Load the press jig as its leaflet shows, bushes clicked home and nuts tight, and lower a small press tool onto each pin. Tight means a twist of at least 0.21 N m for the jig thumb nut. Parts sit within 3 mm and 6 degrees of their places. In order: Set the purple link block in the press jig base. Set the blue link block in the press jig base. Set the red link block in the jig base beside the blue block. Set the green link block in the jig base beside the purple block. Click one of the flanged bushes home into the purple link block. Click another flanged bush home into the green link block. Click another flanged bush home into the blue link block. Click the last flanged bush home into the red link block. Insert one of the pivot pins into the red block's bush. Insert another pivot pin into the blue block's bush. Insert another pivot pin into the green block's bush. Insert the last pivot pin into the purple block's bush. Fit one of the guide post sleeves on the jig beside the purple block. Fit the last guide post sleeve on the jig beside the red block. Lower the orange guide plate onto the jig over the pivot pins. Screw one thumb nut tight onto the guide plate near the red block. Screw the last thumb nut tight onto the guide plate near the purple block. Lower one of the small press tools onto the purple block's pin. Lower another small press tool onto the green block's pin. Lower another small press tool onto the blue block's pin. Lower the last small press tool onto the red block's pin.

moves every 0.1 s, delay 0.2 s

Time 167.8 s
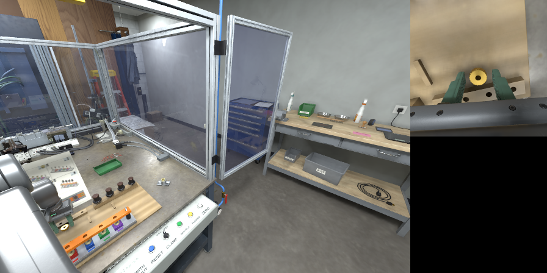C525 R339673367500600500421500438044e389557313

hold
hold
R501499499
hold
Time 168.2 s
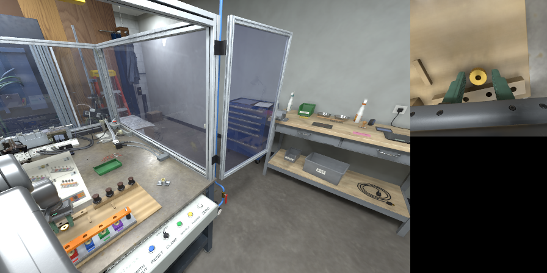C525 R339673367500600500421500438027e389557313

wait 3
R501492500
R503484500
R509472501500498500500
R517464502500497500500
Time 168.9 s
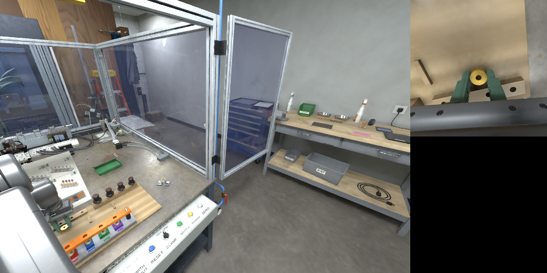C525 R339671367500600500421500438027e390556312

R528462504500495500500
R538467505500493500500
R545473507500492500500
R549478507500492500500
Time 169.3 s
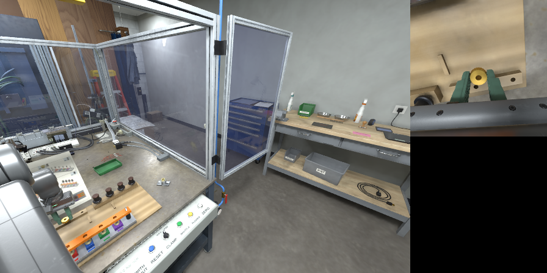C525 R348657368499600501425500434027e401545310

R551482507500491499500
R552486507500491499500
R552489508500491499500
R552492508500491500500
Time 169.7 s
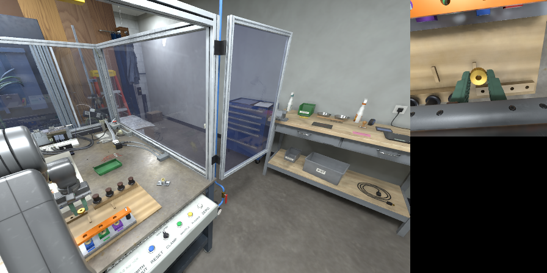C525 R368648372499600501434500425027e414536309

R552494508500490500500
R552496508500490500500
R550498507500491499500
R545500506500492499500
